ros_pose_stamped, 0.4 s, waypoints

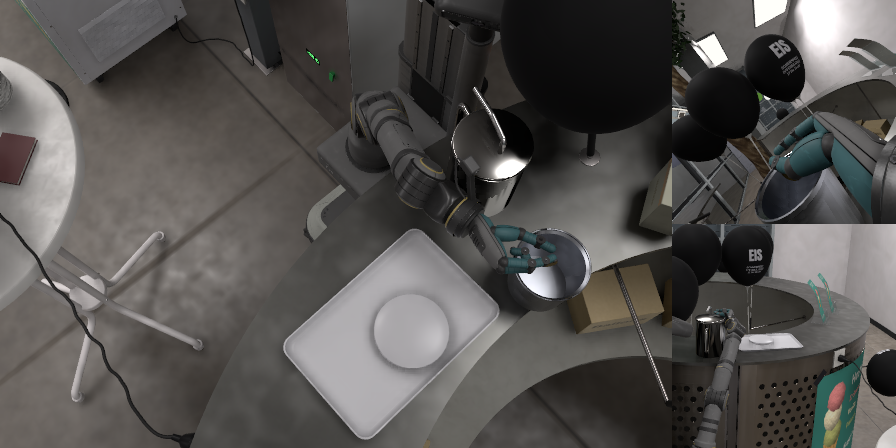R 195 536 1409, -68 73 -3, 72 68 13, 0, tips 13 31 104, 15 46 105, 5 37 53. Camera 578 606 2329, -19 -31 -93, -76 64 -6
pose: {position: {x: 0.1950, y: 0.5357, z: 1.4086}, orientation: {x: -0.244, y: -0.673, z: -0.319, w: 0.620}}
gripper: {position: 0.0000}
thumb: {thumb_x: 0.0133, thumb_y: 0.0306, thumb_z: 0.1039}
index: {index_x: 0.0149, index_y: 0.0464, index_z: 0.1051}
middle: {middle_x: 0.0053, middle_y: 0.0374, middle_z: 0.0530}

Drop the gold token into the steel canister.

pose: {position: {x: 0.1953, y: 0.5356, z: 1.4086}, orientation: {x: -0.244, y: -0.673, z: -0.319, w: 0.620}}
gripper: {position: 0.0135}
thumb: {thumb_x: 0.0133, thumb_y: 0.0215, thumb_z: 0.1038}
index: {index_x: 0.0128, index_y: 0.0579, index_z: 0.1050}
middle: {middle_x: 0.0053, middle_y: 0.0369, middle_z: 0.0600}
